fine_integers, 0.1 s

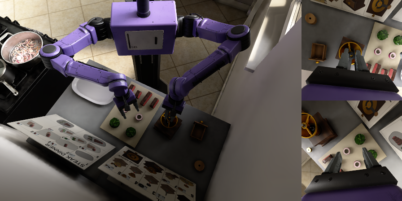R 502 -82 165, 30 17 -94, 50 -87 0, 64. L 539 112 170, 33 -16 -93, -44 -90 0, 23. Base. Camera 836 21 1074, -40 0 -92, 3 100 -1
50246,-8247,16501,-29088,-7772,-5099,6408,53889,11226,16984,29330,-6768,5555,2250,0,0,0

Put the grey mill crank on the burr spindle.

50243,-8240,16504,-29088,-7772,-5099,6408,53904,11225,16268,29366,-6638,5573,0,12,-1,0
